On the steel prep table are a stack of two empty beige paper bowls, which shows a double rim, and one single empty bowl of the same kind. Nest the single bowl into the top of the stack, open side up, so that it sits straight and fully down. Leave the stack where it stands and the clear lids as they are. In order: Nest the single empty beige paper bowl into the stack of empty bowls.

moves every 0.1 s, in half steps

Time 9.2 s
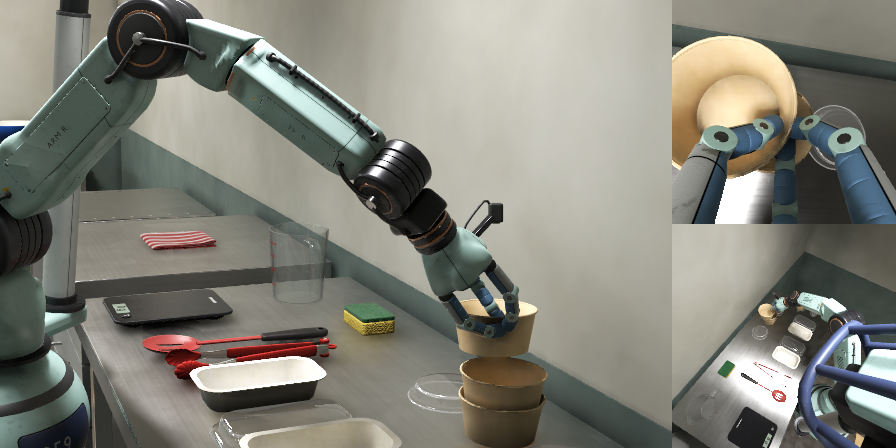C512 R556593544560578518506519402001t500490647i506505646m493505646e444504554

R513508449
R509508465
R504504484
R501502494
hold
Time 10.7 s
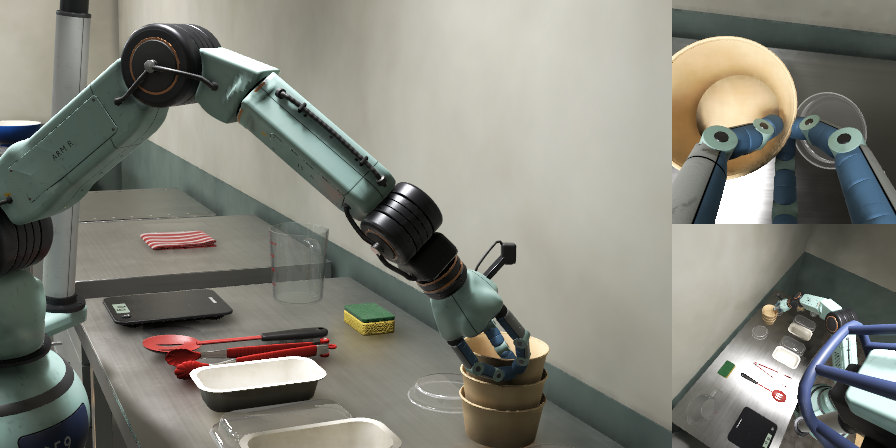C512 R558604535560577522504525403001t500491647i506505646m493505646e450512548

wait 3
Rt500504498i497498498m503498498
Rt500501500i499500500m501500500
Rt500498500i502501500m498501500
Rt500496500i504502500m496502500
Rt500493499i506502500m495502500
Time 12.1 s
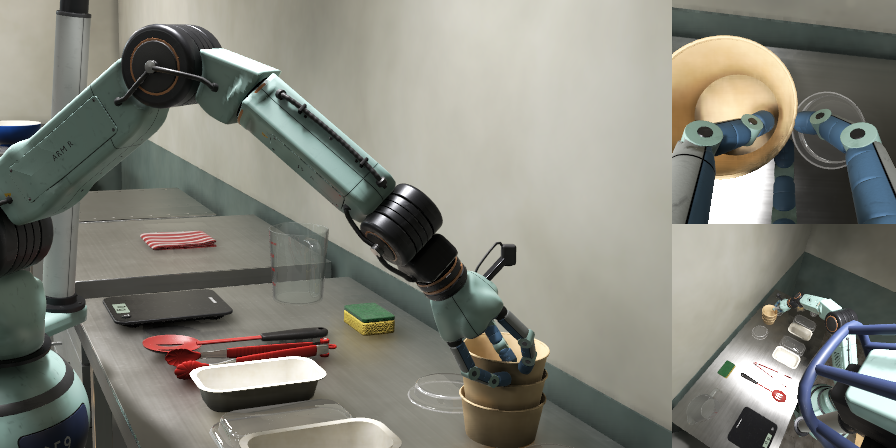C512 R558604535560577522504525403020t500481647i515509647m485509646e450512548

R497480494
R491464491t500489500i510505500m490506500
R485452488t500486500i512506500m488507500
R478438485
R470430484
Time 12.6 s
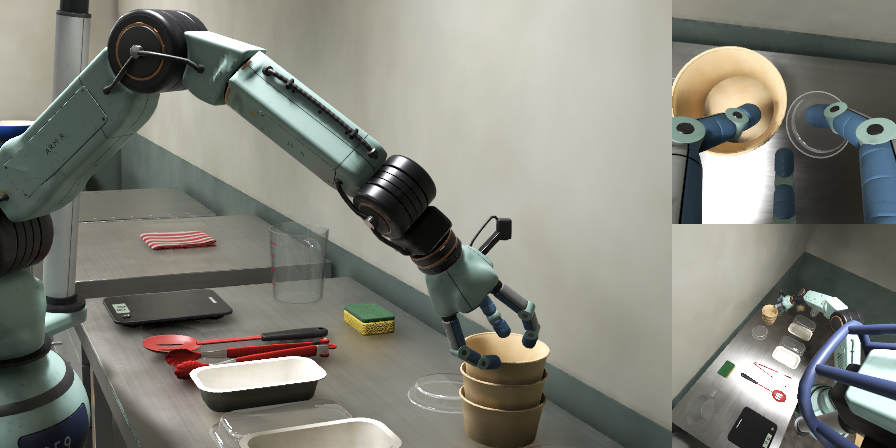C512 R555594532560577522504525403045t500468647i526515647m474515646e445507548

R466428481
R466434483
R472448486m499500500
R479460489
R487476492
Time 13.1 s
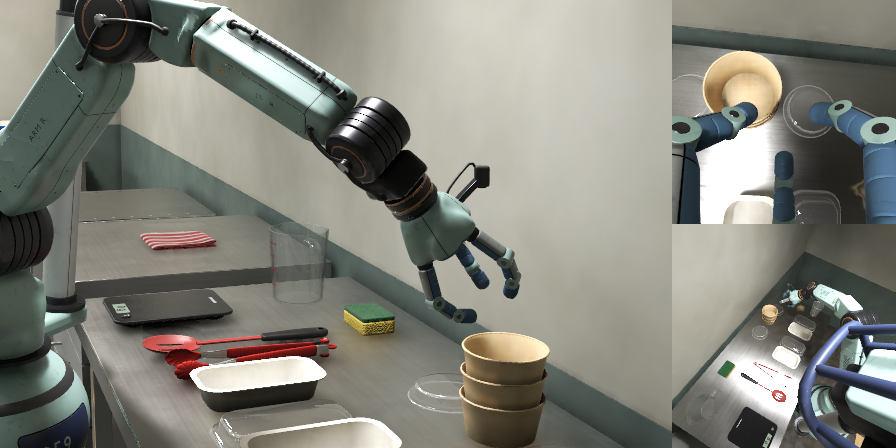C512 R547578528560577522504525403050t500467647i528516647m472516646e435498549

R494490497
hold
hold
hold
hold
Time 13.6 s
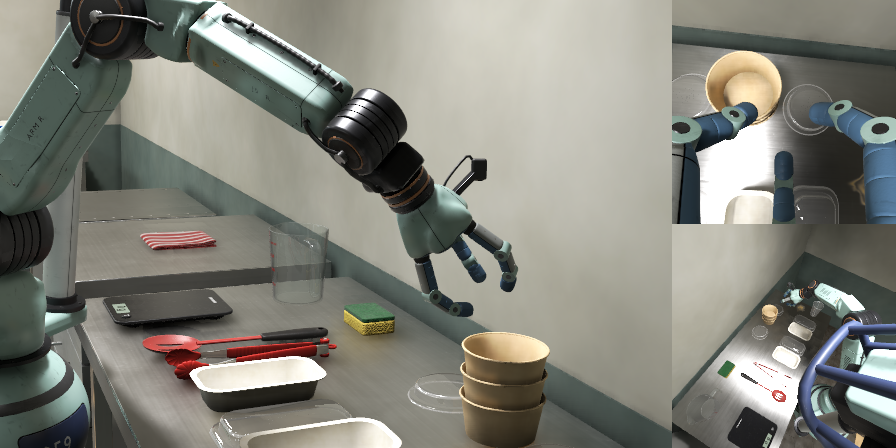C512 R546576528560577522504525403050t500467647i528516647m471516646e435498549

hold
hold
hold
hold
hold
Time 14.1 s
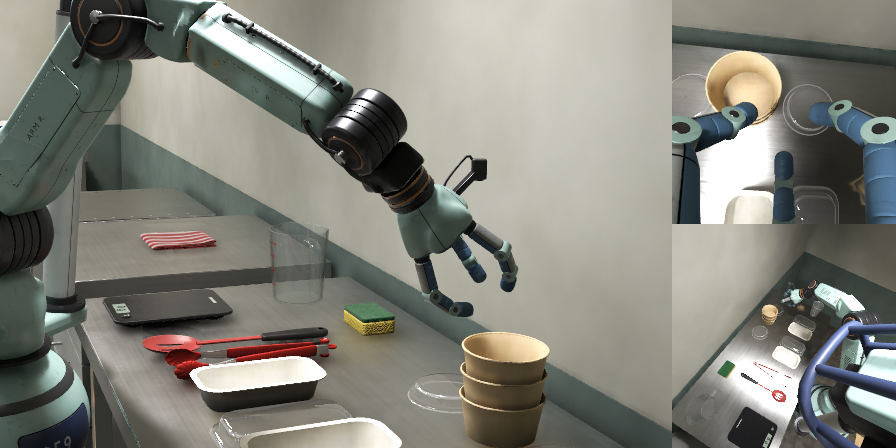C512 R546576528560577522504525403050t500467647i528516647m471516646e435498549

done
